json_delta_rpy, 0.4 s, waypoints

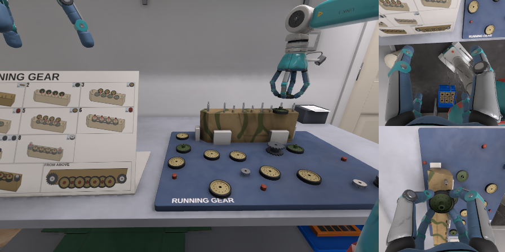R 314 -675 988, 0 -1 -100, -5 100 -1, 44, tips 0 -29 123, 28 0 123, 0 29 122, -29 0 123. L 415 -52 1112, 0 0 -100, 0 -100 0, 126, tips 0 73 123, 73 0 123, 0 -73 123, -73 0 123. Base. Head -43 21. Camera 145 -63 1077, 68 -64 -36, -68 -73 0

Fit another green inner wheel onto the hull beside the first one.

{"right": {"position": {"x": 37.0, "y": 67.8, "z": 0.3}, "rotation": {"roll": 0.7, "pitch": 0.1, "yaw": 0.0}, "grip": 0.23, "thumb": {"thumb_x": 0.0, "thumb_y": 9.1, "thumb_z": -3.3}, "index": {"index_x": -14.8, "index_y": 0.0, "index_z": -5.3}, "middle": {"middle_x": 0.0, "middle_y": -14.6, "middle_z": -5.0}, "ring": {"ring_x": 14.6, "ring_y": 0.0, "ring_z": -5.0}}, "left": {"position": {"x": 0.2, "y": 0.0, "z": 0.1}}, "base": {"forward": -0.1, "left": 0.0, "turn_left": 0.0}}
